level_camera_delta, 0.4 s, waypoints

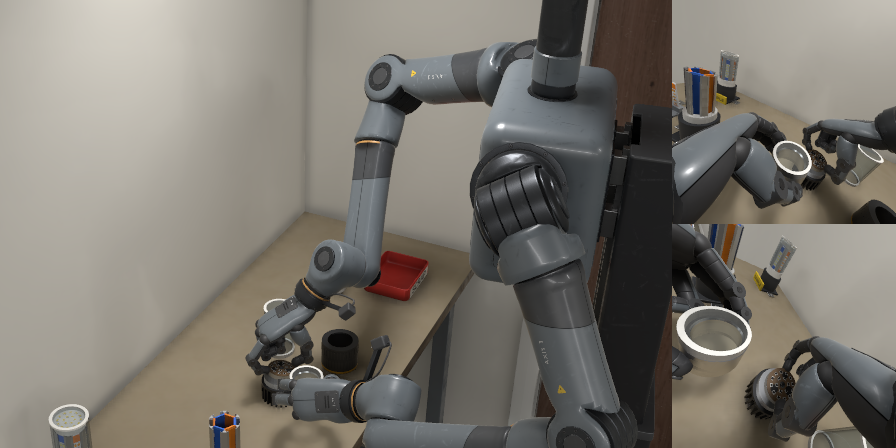R -68 1143 1468, 1 100 -1, -97 1 -25, 24, tips 17 19 108, 27 75 109, 6 44 64, -13 41 58. L -20 1105 1370, -15 56 81, 98 0 18, 49, tips 17 -13 124, 26 -79 124, 6 -78 125, -14 -42 57. Camera 1198, 1 50 87, 100 -3 0

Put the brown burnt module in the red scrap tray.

R506446508500516500486t501506499i499494498m500501499r500501499 L500500500500500500485t502477496i499513498m500511497r500501500
